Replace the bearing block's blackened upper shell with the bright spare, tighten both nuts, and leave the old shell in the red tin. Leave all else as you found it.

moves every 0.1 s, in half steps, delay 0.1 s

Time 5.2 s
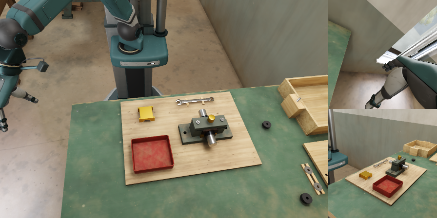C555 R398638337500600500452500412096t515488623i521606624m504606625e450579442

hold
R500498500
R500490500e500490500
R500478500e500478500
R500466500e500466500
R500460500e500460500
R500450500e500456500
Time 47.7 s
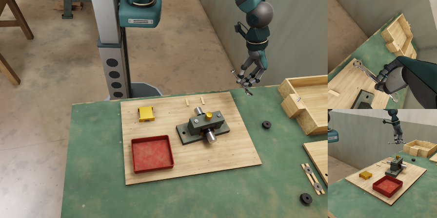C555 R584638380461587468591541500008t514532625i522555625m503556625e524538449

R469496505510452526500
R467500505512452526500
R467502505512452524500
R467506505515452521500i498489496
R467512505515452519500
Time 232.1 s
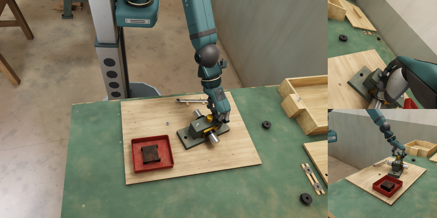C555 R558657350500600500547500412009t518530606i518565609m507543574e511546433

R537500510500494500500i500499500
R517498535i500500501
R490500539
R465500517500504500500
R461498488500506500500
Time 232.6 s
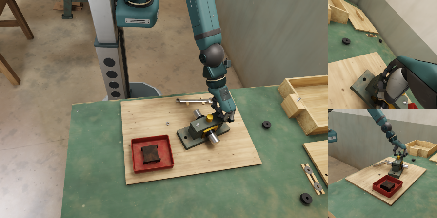C555 R563657353500600500549500413009t518530606i518564608m507543574e513546434

R475502466i500496498
R506502462i500494497
R535500483500496500500
R539500510500494500500i499500500
R515498535i500501501
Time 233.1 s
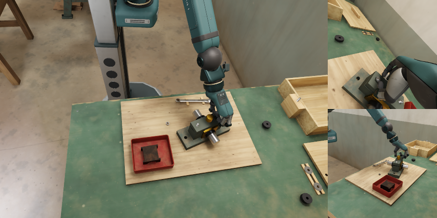C555 R561657348500600500547500412010t516528607i518563607m507543574e512548432

R488500539
R465500517500504500500
R461500488500506500500
R477502466i500495498
R508502463i500494497
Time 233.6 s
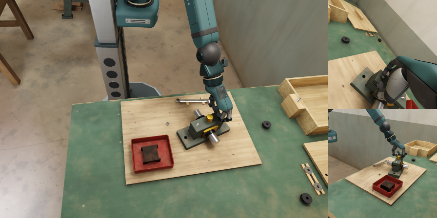C555 R559657352500600499547500412011t518530606i518569609m507543574e511545434

R535500483500496500500i500498499
R537500510500494500500
R515498535
R490500537
R467502517500504500500
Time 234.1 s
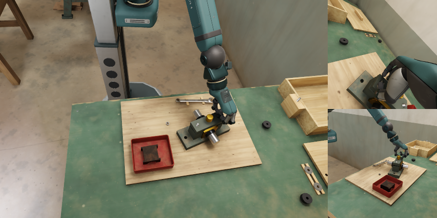C555 R563657351500600500549500413009t517529606i518564607m507543574e513547433

R461500488500506500500
R475502466502506500500
R500500460i500494498
R531500482500498500500
R539500512500494500500i500499500
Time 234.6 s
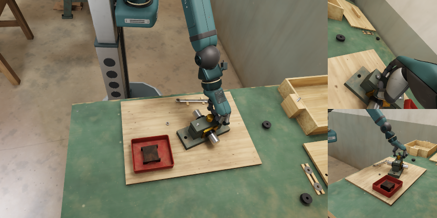C555 R559657348500600500546500411008t518530606i518564608m507543574e512547432

R517500537498494500500i500501500
R494500542
R469502518500504500500
R462498486502508500500
R477502466i500495498
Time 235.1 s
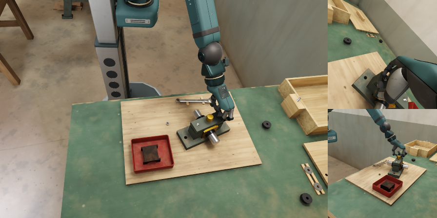C555 R562657354500600499549499413011t518530606i518569609m507543574e512545434

R506502462i500494498
R533502483500496500500i500498500
R540500506498494500500
R526496512498494500500
R514498502
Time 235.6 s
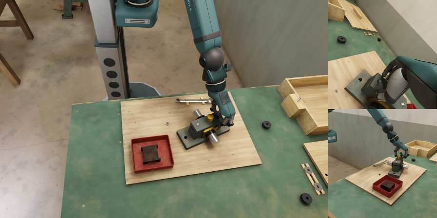C555 R563657349500600500548500412011t516528607i518564607m507543574e513548432

hold
hold
R489498521t499502499
R476500537
R464500523500504500500t499500500
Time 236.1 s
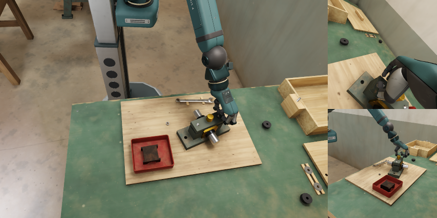C555 R564657351500600500549500413009t518530606i518564608m507543574e514547433

R461500492500508500500
R473502467
R498502459i500493498
R531500481500498500500i500498499
R541502508500494500500
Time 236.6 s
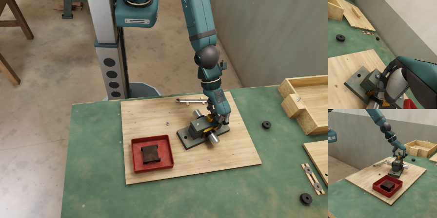C555 R559657349500600500546500411009t517530606i518564608m507543574e511547432

R519500533t502501500i500501500
R496500540t506502499
R468502522500504500500t503501500
R459498492500506500500t501500500
R475502468i500495498
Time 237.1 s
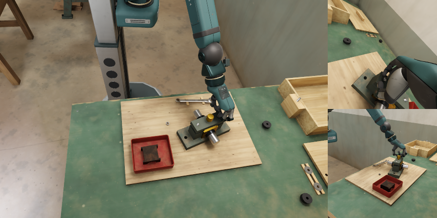C555 R562657354500600499548499413011t518530606i518569609m507543574e512545434

R506502462i500493498
R531502480500498500500i500498500
R537500508500494500500
R517498533
R492500539t501503499
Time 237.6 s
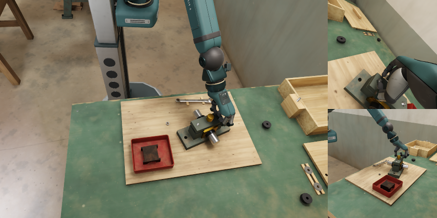C555 R563657349500600500548500412010t517528607i518563608m507543574e513548432

R467502519500504500500t500501500
R460498494500506500500
R476502482i500495498
R504502486502500500500i500493497
R519500493
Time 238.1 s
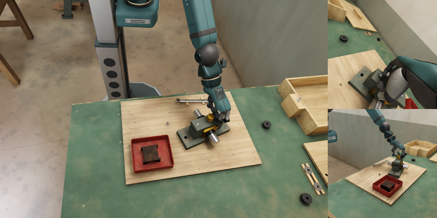C555 R558657352500600500547500412010t518530606i517566609m507543574e511545434

Ri500499500
hold
Ri500501501
R502500500
R500500502
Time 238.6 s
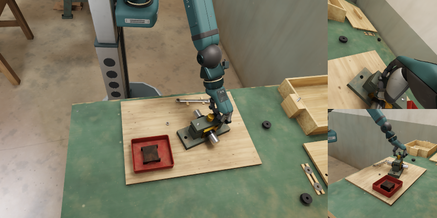C555 R560657351500600500548500412008t517530607i518563608m507543574e512546433

R485500506500502500500
R478500511
R497502518500498500500
R526502518500494500500
R539502498i501496498
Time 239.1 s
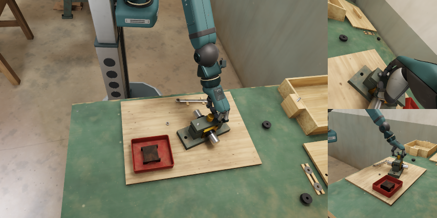C555 R558657352500600500547500412010t517530607i517567609m507543574e511545434

R534504477
R501502466500502500500
R472500471500506500500
R463498502i499501500
R473498530t499503499i500501501
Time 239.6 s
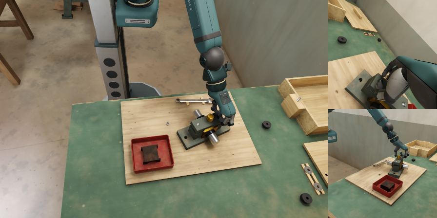C555 R561657348500600500547500412011t518528607i518563607m507543574e513548432

R500500538500496500500
R528498527500494500500
R541502498
R538504477i501494497
R503502468500502500500
